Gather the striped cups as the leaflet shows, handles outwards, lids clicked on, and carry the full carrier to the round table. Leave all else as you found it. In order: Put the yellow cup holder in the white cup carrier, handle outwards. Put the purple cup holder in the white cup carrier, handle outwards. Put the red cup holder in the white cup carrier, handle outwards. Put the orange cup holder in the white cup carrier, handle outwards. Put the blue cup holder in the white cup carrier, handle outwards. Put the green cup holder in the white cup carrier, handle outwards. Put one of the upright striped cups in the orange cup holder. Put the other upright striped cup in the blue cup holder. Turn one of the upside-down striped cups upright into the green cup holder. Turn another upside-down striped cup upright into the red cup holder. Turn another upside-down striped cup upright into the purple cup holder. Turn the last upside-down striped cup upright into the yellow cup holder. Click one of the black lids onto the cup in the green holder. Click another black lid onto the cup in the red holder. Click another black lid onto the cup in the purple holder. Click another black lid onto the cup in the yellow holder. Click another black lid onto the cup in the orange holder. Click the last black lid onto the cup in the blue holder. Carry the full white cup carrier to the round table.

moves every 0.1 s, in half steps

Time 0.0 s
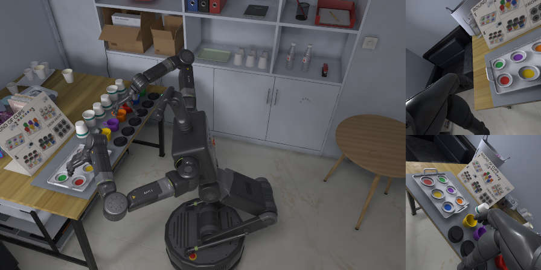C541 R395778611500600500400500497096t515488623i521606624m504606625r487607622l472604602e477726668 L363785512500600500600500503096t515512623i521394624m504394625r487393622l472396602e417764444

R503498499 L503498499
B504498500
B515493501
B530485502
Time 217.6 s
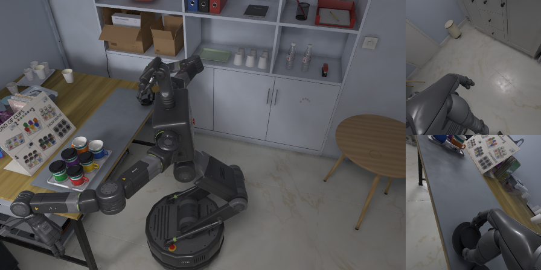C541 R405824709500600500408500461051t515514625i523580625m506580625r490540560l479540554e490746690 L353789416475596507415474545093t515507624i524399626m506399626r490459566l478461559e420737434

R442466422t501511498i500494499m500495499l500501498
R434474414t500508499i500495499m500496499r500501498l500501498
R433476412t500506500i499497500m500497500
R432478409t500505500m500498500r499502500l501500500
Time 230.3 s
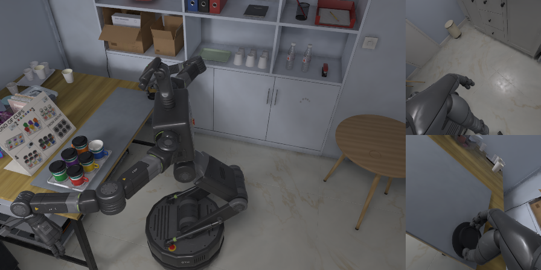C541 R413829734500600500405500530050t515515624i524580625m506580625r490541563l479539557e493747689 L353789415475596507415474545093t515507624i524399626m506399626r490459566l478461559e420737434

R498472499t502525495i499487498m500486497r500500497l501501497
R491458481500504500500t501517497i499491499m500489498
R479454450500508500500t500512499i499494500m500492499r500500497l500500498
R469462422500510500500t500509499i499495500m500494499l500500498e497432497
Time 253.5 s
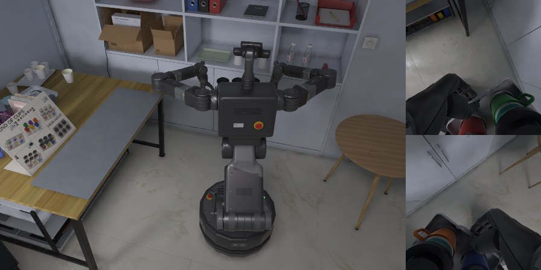C541 R605811709424563512564576508000t515542624i520553625m505550624r488550622l472552609e680747646 L522811713577564504564424485000t516459623i521448625m505452622r488453621l472449609e443753655

B520480436
L498494499 B522478431
Rt503534481i499478489r500496498 B523476426
B524475422
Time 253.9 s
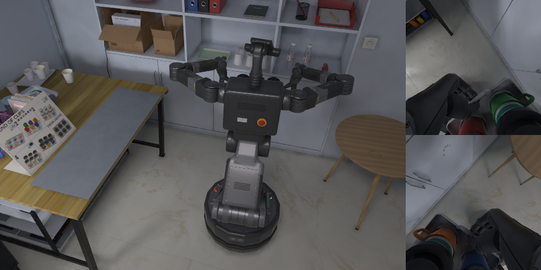C541 R633811707427563524565576497000t515542624i520553625m505550624r488550622l472552609e698747629 L552811724577564491560424475000t516459623i521448625m505452622r488453621l472449609e468753684

Lt502468483r500502498l503505498 B525474418
B526473416
Ri498479489 B527472414
B527472413
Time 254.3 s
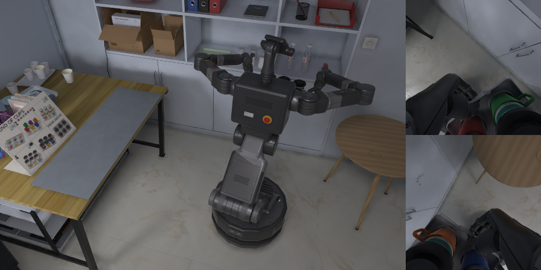C541 R675811693436563543562576480000t515542624i521553625m505549624r487550622l472552609e716747605 L602811732572564471551424460000t516459623i521448625m505452622r488453621l472449609e505753713

B528472411
B527472412
B527472412
B526473415
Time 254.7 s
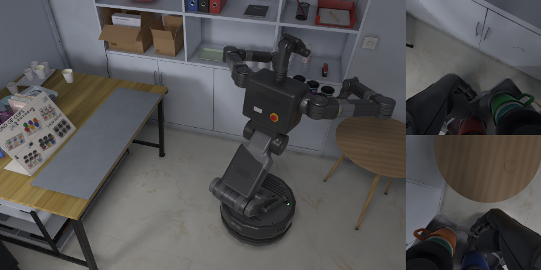C541 R711811671449563558554576465000t515542624i520554625m505549624r487550622l472552609e728747574 L650811727562564454539424448000t516459623i521448625m505452622r488453621l472449609e552753733

B526473418
B525474419
B524475423
B523476425
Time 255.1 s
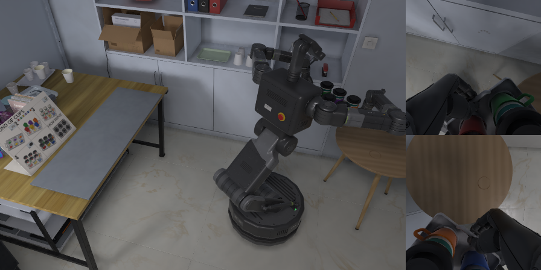C541 R737811643464563568545576453000t515542624i520554625m505549624r487550622l472552609e731747545 L691811711549564441526424440000t516459623i521448625m505452622r488453621l472449609e597753740

B522478431
B520481437
Lr500501500 B519482441
B517484448
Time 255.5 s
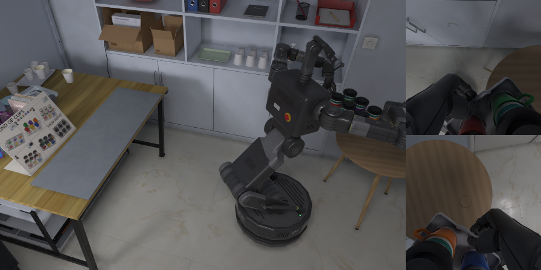C541 R752811619476563574536576446000t515542624i520554625m505549624r487550622l472552609e729747521 L718811694539564434516424436000t516459623i521448625m505452622r488453621l472449609e634753738

B515486455
B512488461
Rt502534481i499478488l503496499 B510490468
B508493476
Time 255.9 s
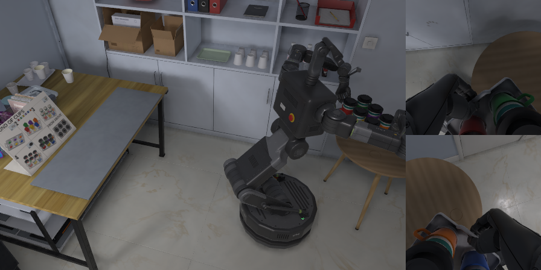C541 R761811598486563576528576442000t515542624i520553625m505549624r487550622l472552609e726747507 L737811677529564429507424435000t516459623i521448625m505452622r487453621l472449609e656753734

B505496484
Ri498480490r501496498l502496499 B503498492
hold
hold
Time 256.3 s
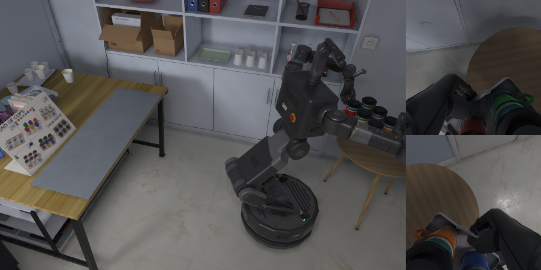C541 R762811593488563577527576441000t515542624i520553625m505549624r487550622l472552609e725747503 L741811673527564428505424435000t516459623i521448625m505452622r487453621l472449609e662753732

Ri499479489 Lt502469484l502505498
hold
hold
R502498496 L498498504
R502508496e500534496 L498508504e500532500
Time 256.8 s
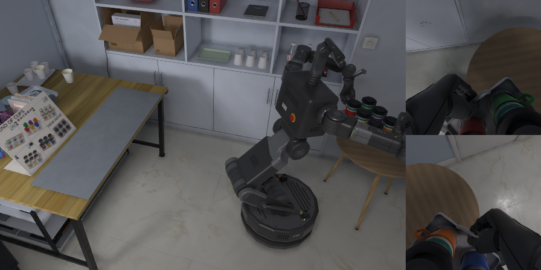C541 R762811594488563576527576441000t515542624i521553625m505549624r487550622l472552609e725747503 L741811674527564428505424435000t516459623i521449625m505452622r487453621l472450609e662753732

R502524496e499572493 L498526504499496502500e499568502
R500546496499504502500e500600494 L499546502e501594503
R502554496e500604494 L501552503e500598500
R500556496e500600496 L499554502e499594502
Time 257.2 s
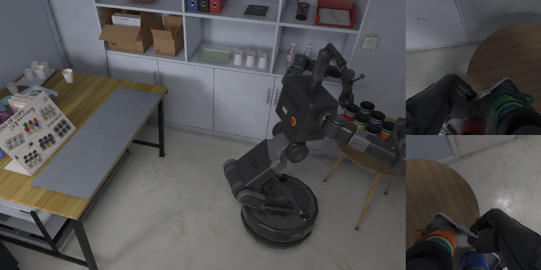C541 R763821594487564576526576441000t515542624i521553625m505549624r487550621l472552609e725764503 L741821674527564428506424435000t516459623i521449625m505452622r487453621l472449609e662769732

R500544496e502586494 L497544503e501582503
R500540496e503580497 L497540503e503578503
R500538496e505580498 L497540503e503578503
R502538496e504584500 L498540504e506580502
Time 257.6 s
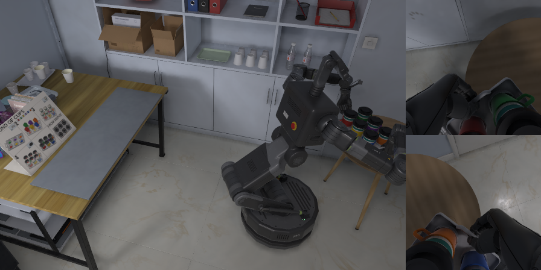C541 R762830594487564576526576441000t515542624i521553625m505549624r487550621l472552609e726782502 L741830674527564428506424435000t516459623i521449625m505452622r487453621l472450609e663786733

R502532496e504584500 L498532504e506580502
R500520496501502498500e506580500 L498520504e508578501
R500502496e503558503 L497502503501498498500e505556498
Re499528502 L498490504e502526496
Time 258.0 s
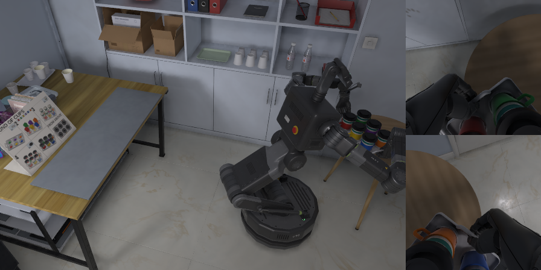C541 R763835594487564576527576441000t515542624i521553625m505549624r487550621l472552609e727798502 L741835674527564428505424435000t516459623i521449625m505452622r487453621l472450609e664801733

R500488496502504496500
R499494497501504498500
R502498496 L498500504500496500500
Ll503506498
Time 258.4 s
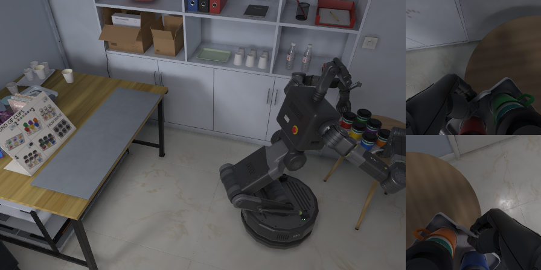C541 R762834594488563576527576441000t515542624i521553625m505549624r487550621l472552609e727798503 L741834674527564428505424435000t516459623i521449625m505452622r487453621l472450609e664801732

R507500499 L504500506
R519504501t502533482m500496498l502496498 L516506509
R536514506 L533514514
R552524511 L550524516
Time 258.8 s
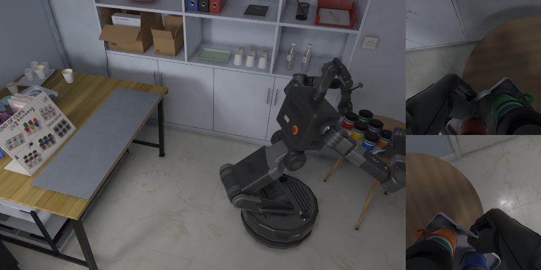C541 R767837595488563577527576441000t515542624i521553625m504549624r487549621l472551608e728799505 L746837675527564428505424435000t516459624i521449625m505452622r487453621l472450609e666802731

R564528513 L561528521
R567530515 L564530522
R567530515 L566530523
R567530515 L566530523
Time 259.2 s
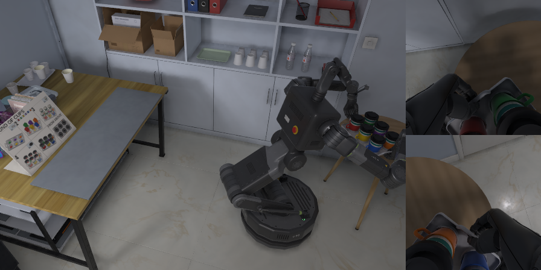C541 R780844599488563577527576441000t515542624i521553625m504549624r487549621l472551608e732802512 L759844679527564428505424435000t516459624i521449625m505452622r487453621l472450609e673805727

R567530515 L566530523
R569530516 L566530523
R564530513 L561530521
R552526511 L551528517
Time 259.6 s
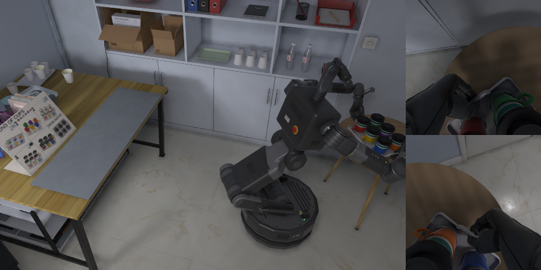C541 R793851602488563576527576441000t515542624i521553625m504549624r487549621l472551608e736804522 L772851682527564428505424435000t516459623i521449625m505452622r487453621l472450609e682807720

R538524507 L537526515
R524522504 L521522511
R513522499 L510520506
R505522498 L503522503e504504495
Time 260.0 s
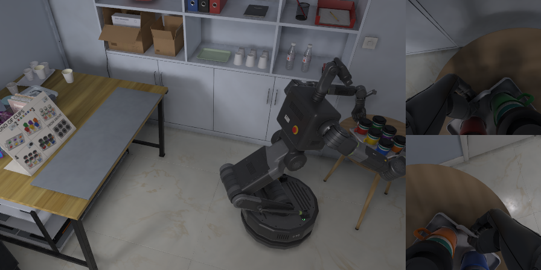C541 R798857603488563577527576441000t515542624i521553625m504549624r487549621l472551608e737806528 L776857683527564428505424435000t516459624i521449625m505452622r487453621l472450609e686808716

R502522496e500504504 L500522504
R501522498 L498522504
R502516496 L498516504
L498508504
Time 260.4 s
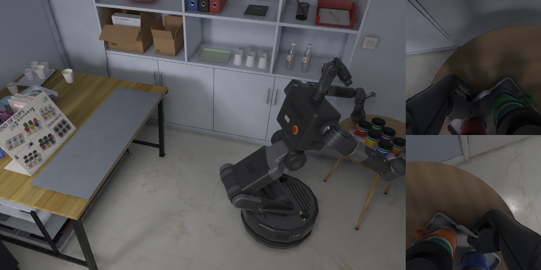C541 R798860603488563577527576441000t515542624i521553624m504549624r488549621l472551608e737807528 L776861684527564428505424435000t516459624i521449625m505452622r487453621l472450609e686809716

hold
hold
Rt500520492i499488495m500498499r500499500l502498499 Lt500482492i499510495m500501499l502503499
Rt500502500i500499500m500499500r500500501l501500500 Lt500498500i500501500m500500499l501500500
Rt500499500i500501500m500501500r500501500l500501500 Lt500501500i500499500m500499500r500499500l500499500
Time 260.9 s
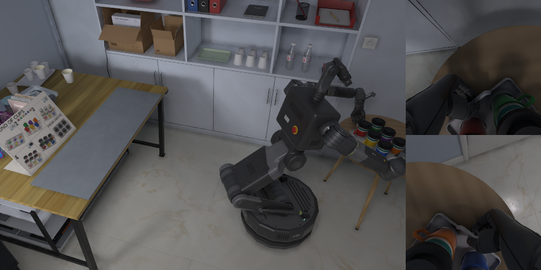C541 R798861603489563577527576441000t515539625i520553625m504549624r487549622l472551608e737807529 L776861684528564428505424435000t515462624i521449625m505452622r488454621l473450609e686809716

Rt500500499i501502500m500502500r500502499l500502500 Li500498500m500498500r500498500l500498500
Rt500500499i500503500m500503500r500503499l500503500 Lt500500499i500497500m500497501r500497500l500498500
Rt500500499i500503500m500504500r500504500l500504500 Lt500500499i500496500m500497500r500496500l500497500
Rt500494499i500508500m500511500r500512501l499510501 Lt500506499i500490500m500490501r500492500l499489500
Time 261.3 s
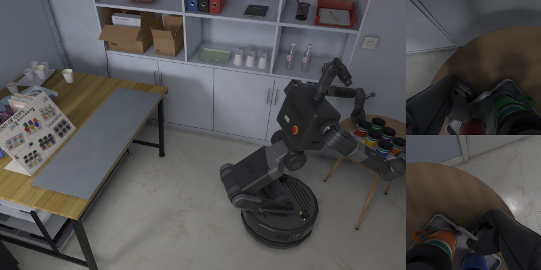C541 R798861603489563577526576441003t515536624i520556624m504553624r487553621l472555608e737807528 L776861684528564428506424435003t515465624i521445625m505449622r488450621l473447609e686809716

Rt500488500i500512501m500513501r500516501l499513501 Lt500512499i500487500m500486502r500481501l499486500
Rt500487500i500509501m500512501 Lt500512500m500487503r500484501l500487500
Rt500494501l501507500 Lt500505501l500491500
Rt500500501m500503500l501504500 Lt500499501m499496501
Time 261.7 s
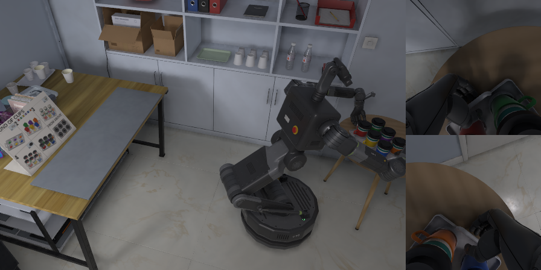C541 R798861603489563577526576441027t515524625i521566625m504566625r487568622l472568609e737807528 L776861684528564429506424435027t515476624i521434625m505434625r488433622l472431609e686809716

Rt500502500 Li500499500l500498500
R500492496 L496492505
R502482484 L492484514
R503470471 L489472528
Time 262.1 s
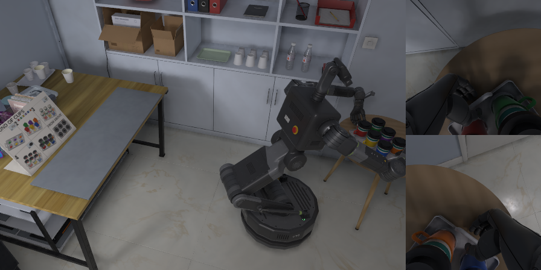C541 R799859601489563577526576441025t515526624i521566625m504567625r487568622l472570609e737807527 L776860686528564429506424435026t515474624i521433625m504433625r488432622l472430609e685809717

R503460460i500501500 L483460536
R497450455 L474452537
R485442457 L464444529
R469434461 L453436519
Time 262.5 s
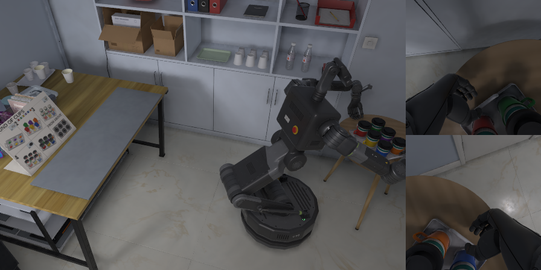C541 R797849593490563577526576441026t515526624i521567625m504567625r487568622l472570609e735803520 L770850693529564429506424435026t515474624i521433625m504433625r488432622l472430609e680806722

R453426461 L440424510
R444422462e479468441 L435422506
R447428467e480468449 L438428503
R457440473 L449440503
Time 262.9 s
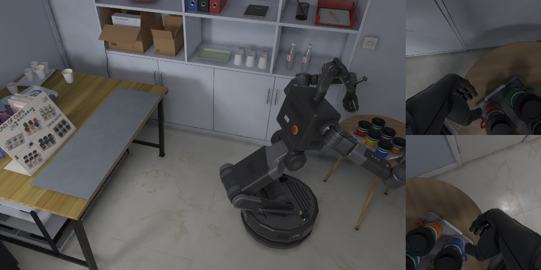C541 R787835585490563577526576441026t515526624i521567625m504567625r487568622l472570609e731797508 L758835694529564429506425435026t515474624i521433625m504433625r488432622l472430609e671801730

R469456481 L462456502e476478521
R481472488 L478472500
hold
hold
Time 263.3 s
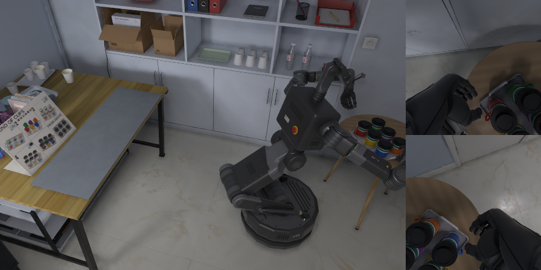C541 R784830583490563577526576441026t515526624i521567625m504567625r487568622l472570609e729795504 L754831694528564429506424435026t515474624i521433625m504433625r488432622l472430609e667797733

L498498499
hold
hold
hold
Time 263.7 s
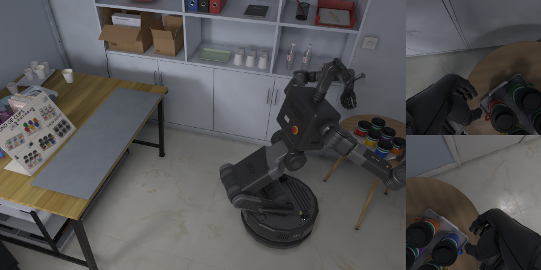C541 R784830583489563577526576441026t515526624i521567625m504567625r487568622l472570609e729795504 L754831694528564428506424435026t515474624i521433625m504433625r488432622l472430609e667797733

hold
hold
hold
hold
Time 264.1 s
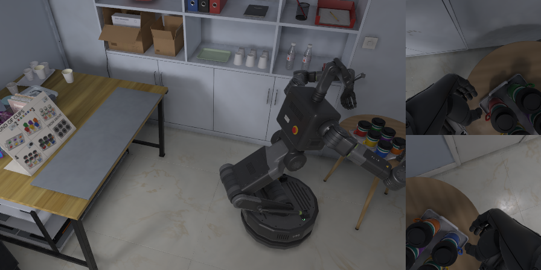C541 R784830583489563577526576441026t515526624i521567625m504567625r487568622l472570609e729795504 L754831694528564428506424435026t515474624i521433625m504433625r488432622l472430609e667797733

done
